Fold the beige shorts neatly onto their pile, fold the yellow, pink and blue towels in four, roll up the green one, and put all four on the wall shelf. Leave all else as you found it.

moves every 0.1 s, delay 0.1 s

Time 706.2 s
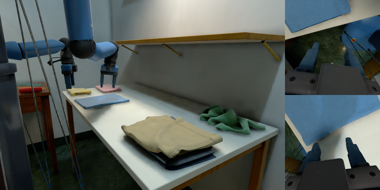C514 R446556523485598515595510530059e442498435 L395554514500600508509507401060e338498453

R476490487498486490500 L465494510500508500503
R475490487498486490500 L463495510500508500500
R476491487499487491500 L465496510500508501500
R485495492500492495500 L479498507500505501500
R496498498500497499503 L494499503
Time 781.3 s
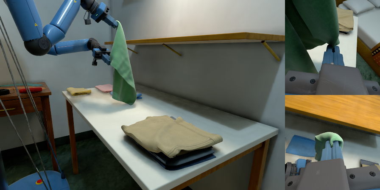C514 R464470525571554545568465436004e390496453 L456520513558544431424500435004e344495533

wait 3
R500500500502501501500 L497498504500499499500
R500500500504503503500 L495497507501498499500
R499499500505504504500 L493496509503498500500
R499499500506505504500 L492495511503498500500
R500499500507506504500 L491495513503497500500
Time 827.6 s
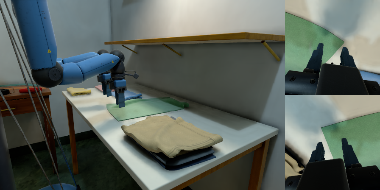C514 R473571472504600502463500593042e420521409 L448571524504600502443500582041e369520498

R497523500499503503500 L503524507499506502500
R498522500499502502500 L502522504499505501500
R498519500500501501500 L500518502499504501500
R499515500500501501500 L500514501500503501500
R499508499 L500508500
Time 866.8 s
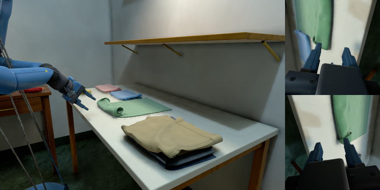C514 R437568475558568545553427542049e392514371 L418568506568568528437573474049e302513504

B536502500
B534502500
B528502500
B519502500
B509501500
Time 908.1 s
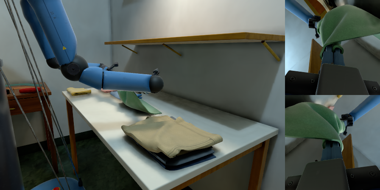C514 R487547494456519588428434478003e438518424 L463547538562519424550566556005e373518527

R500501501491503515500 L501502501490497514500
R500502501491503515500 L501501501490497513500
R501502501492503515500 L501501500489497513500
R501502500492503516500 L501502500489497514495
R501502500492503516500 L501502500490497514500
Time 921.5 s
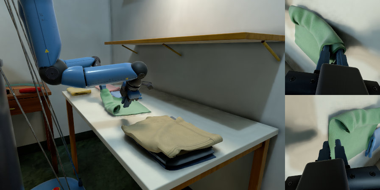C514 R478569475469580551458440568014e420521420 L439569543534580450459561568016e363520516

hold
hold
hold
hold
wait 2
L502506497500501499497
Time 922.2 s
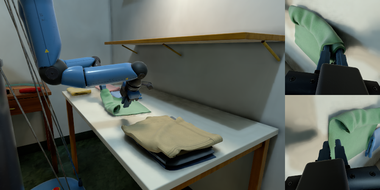C514 R478569475469580551458440568014e420521420 L439569543534580450459561568015e363520516

L503511494499502498500
L503512493499503498500
L503511494499502498497
L503510494499502497500
L503509495500502497497
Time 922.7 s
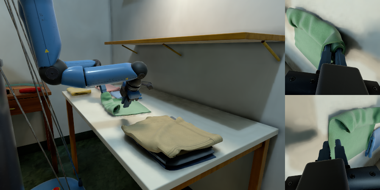C514 R478569475469580551458440568014e420521420 L440574540534578447463563569011e363520516

L502507496500502498500
L501505496499502498500
L501504497499502497500
L501502498499502497500
L501501499500503497500
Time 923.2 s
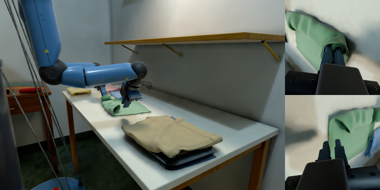C514 R478569475469580551458440568014e420521420 L441578538536575445469565569007e363520516

L500500500502504497500
L500500500502505497500
L500500500502505497500
L499499500503504497500
L499498501503504497500
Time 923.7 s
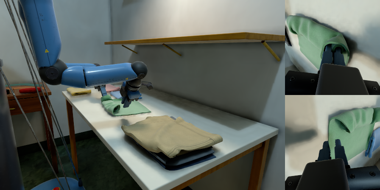C514 R478569475469580551458440568014e420521420 L442578538536575444478565573007e364520516

L498497502503505497500
L498496503503505497500
L498495504502504497500
L497495505502504498500
L496494506503504498500
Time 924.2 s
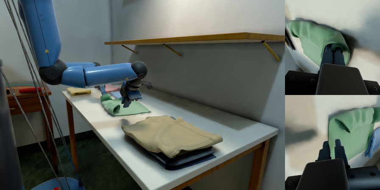C514 R478569475469580551458440568014e420521420 L441577539536575445489562578007e363520516

L496493506503504497500
L496492506502504497500
L495491506502504497500
L495491508503504497500
L495491508503504498500
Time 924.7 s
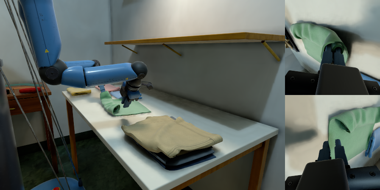C514 R478569475469580551458440568014e420521420 L438573543535576446498559581007e363520517

L497494504501503499500
hold
hold
hold
R500497500502494497500 L500501501
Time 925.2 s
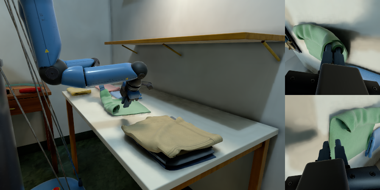C514 R478569475469580551458440568014e420521420 L437570545535577446502557582007e363520517

R499495501504488493500 L500502501
R499494502505485490500 L500503500499500499500
R498494502505483490500 L500503500
R497494503506482489500 L500503501
R497493505506481488500 L501504501499500499500
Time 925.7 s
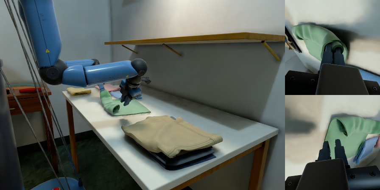C514 R477567476469581550435444550014e420521420 L437572545535576445503558582007e363520517

R496493506506480487500 L501504500
R496493506507479487500 L500504500499500499500
R496493507507477487500 L500504500
R495494508508476486500 L500504500499500500500
R494494510508474484500 L500504500499501499500
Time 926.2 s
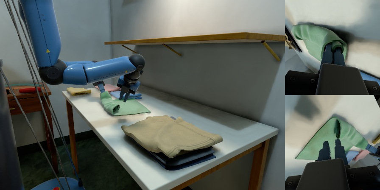C514 R475563479469583547409460511014e420521420 L437574545536574444504559581007e364520518

R492493512508472484500 L500504500499501499500
R491493514508471484500 L500504500498500499500
R490494517508470483500 L500504500
R489495520509470483500 L500503501499500499500
R488495521509469483500 L500503501499500499500
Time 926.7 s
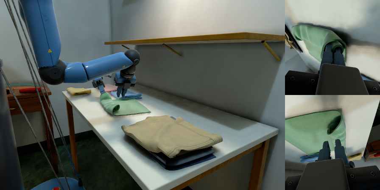C514 R471560487471585544410492456014e419521421 L438577545537572442505561579007e365520519

R487497522509469483500 L501503500499500499500
R486499524509470484500 L501503500498500499500
R484500527508470485500 L500503500
R483500530508471485500 L500502500499500499500
R484501530508472486500 L500502500
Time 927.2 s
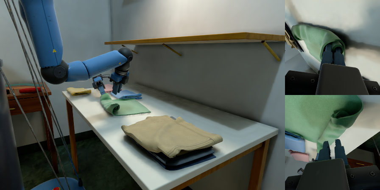C514 R464559499473587541447522418014e420521423 L438578545538570440506563577007e365520521

R484501530508472487500 L500502500499500499500
R484501528508472487500 L500502500
R486501525507474487500
R488503522506479490500 L500501500
R490503519504484493500 L500502500499500500500
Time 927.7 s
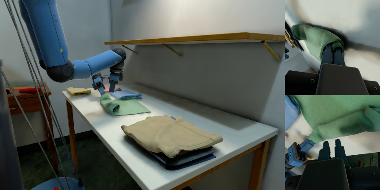C514 R455560516475588539507542410014e422520429 L438579545539569439507564577007e366520521

R491504516503488494500
R492505515503489494500 L501501500
R492506514502489495500 L501501500500501499500
R493506512502490495500
R495505510502491495500 L500500501499500500500
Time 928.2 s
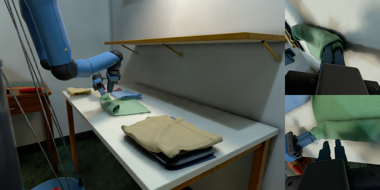C514 R450563525475589538533544416014e423519434 L438580545539568438508565576007e366519522

R495505509502491496500
R496506508502492497500 L500500500
R496506506502493497500
R498503503501496498500 L500500499500500499500
hold
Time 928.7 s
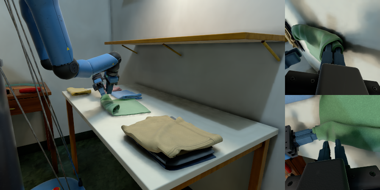C514 R448566529476590537548544424014e424518437 L438580546539567437508565575007e367519523

hold
hold
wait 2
R499502501
R498504501
R499505501
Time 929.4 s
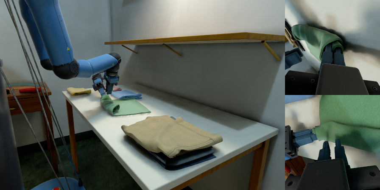C514 R447567530476590537548544424014e424518437 L438580546540567437508565575007e367519522

R499505501
R498505501
R498505501
R499505501
R499505501
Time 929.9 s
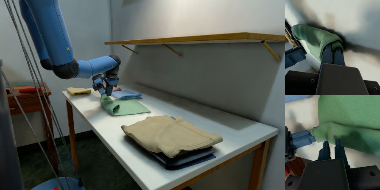C514 R447570530476590537548544424014e424518437 L438580546540567437508565575007e367519522

R498505501
R498505501
R499505502500500499500
R499505502
R498505501
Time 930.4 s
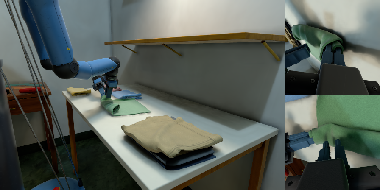C514 R446573531477590537548544424014e424518438 L438580546540567437508565575007e367519522

R499505501
R499505501
R499505500
R500505500
R500505500
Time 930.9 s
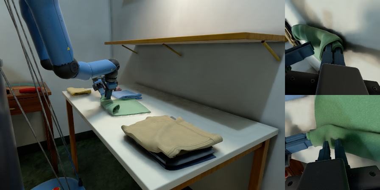C514 R445576531477590537548544424014e424518438 L438580546540567437508565575007e367519522

R500505500
R500506499
R500506499
R500505500
R500505500
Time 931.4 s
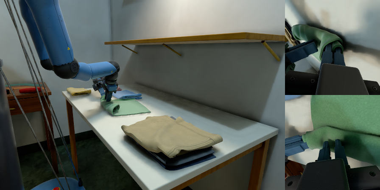C514 R445579531477590537548544424014e424518438 L438580546540567437508565575007e367519522

R500506500
R500506500
R500505500
R500505500
hold
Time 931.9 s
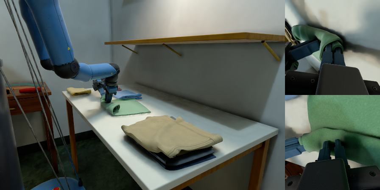C514 R446582531477590537548544424014e424518439 L438580545540567437508565575007e367519522

hold
hold
hold
R499503500
hold
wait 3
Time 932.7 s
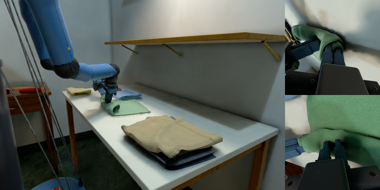C514 R446582532477590537548544424014e424518439 L438580545540567437508565575007e367519522

hold
R499503500 L500500501500500500503
L500500501499500500505
hold
L500500500500499501506
R499503501
L500500500500500500500
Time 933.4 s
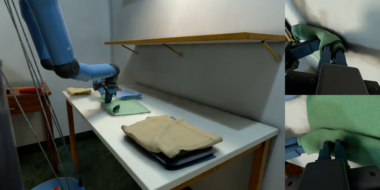C514 R446582532477590537548544424014e424518439 L438580546540567437508566575013e367519523

R499503500 L500500501
L499499502
L499499502
R499504500 L499499503
L498498504
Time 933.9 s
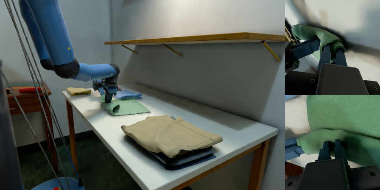C514 R446582532477590537548544424014e424518439 L438580546540567437508566575013e367519523

L497497504
L497497504
L497497505
L497497506
L496496507
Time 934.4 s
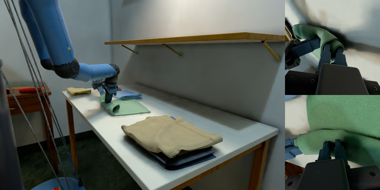C514 R446582532477590537548544424014e424518439 L436578548540567437508566575013e367519523

L496495508
L496495508
L495495508
L494494509
L494494510
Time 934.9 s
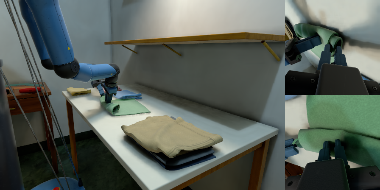C514 R446582532477590537548544424014e424518439 L434576553540567437508566575013e367519525

L494494510
L494493511
L494493511
L496496507
hold
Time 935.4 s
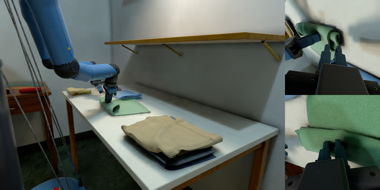C514 R446582532477590537548544424014e424518439 L430572558540567437508566575013e367518527

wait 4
L501500501
hold
hold
hold
R499500500 L500499501503504498500
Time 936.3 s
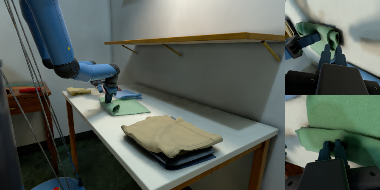C514 R446582532477590537548544424014e424518439 L430572558540567437508566575013e367518528

R499497500 L500498501506508495500
R500495500499499500500 L500497501507510494500
R500494499 L500496501508510494503
R500492499 L500495501509511493500
R501491498500499499503 L500495501509512492504
